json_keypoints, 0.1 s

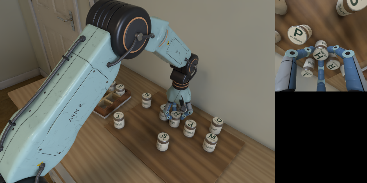R 577 -56 71, 1 -1 -100, -14 99 -1, 38, tips 0 -28 146, 23 13 146, -22 13 146. Base. Camera -14 -304 678, 63 47 -62, 61 -79 1
{"arm": {"points": [575.2, -55.5, 191.4, 580.7, -84.7, 71.6, 572.6, -27.7, 71.2], "thumb": [0.0, -28.3, 145.9], "index": [23.2, 13.4, 145.9], "middle": [-21.7, 13.0, 145.7]}, "base": [0.0, 0.0, 0.000]}

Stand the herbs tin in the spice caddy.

{"arm": {"points": [575.1, -55.4, 193.0, 579.7, -77.5, 73.2, 573.6, -35.0, 72.8], "thumb": [0.0, -12.6, 140.2], "index": [3.2, 1.8, 136.2], "middle": [-1.8, 1.3, 135.5]}, "base": [0.1, 0.2, 0.000]}
